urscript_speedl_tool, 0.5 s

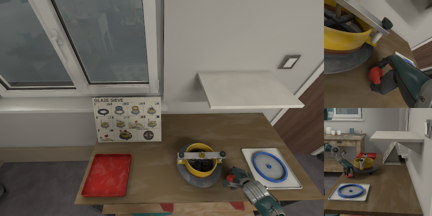R 368 795 247, 1 100 0, 26 -1 96, 54, tips 16 15 124, 21 85 128, 7 84 126, -10 44 55, -22 42 51. Base. Camera 820, 0 71 71, 100 0 0

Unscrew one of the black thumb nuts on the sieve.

speedl(in_tool([0.002, 0.001, -0.080, 0.01, 0.00, 0.18]), a=5)
rq_move(44)
set_thumb([0.001, -0.029, 0.000])
set_index([0.004, 0.030, -0.003])
set_middle([0.000, 0.016, 0.000])
set_ring([0.000, -0.008, 0.011])
set_little([-0.001, -0.002, 0.006])
set_base([0.000, 0.000, 0.000])
